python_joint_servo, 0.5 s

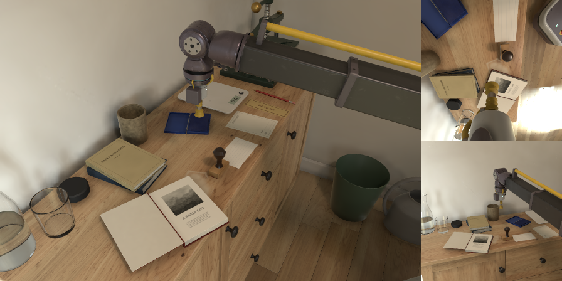R joints 33 99 169 192 0 -99 -86, 743 -457 982, 0 0 -100, -79 61 0, 40. Torso joints 546. Camera 917 245 1465, -22 -76 -61, -96 27 0
arm.servo_j([0.583, 1.725, 0.169, 0.192, -0.001, -1.727, -1.497])
arm.gripper.move(0.040)
torso.move(0.546)

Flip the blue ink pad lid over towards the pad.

arm.servo_j([0.702, 1.672, 0.207, 0.229, 0.005, -1.670, -1.906])
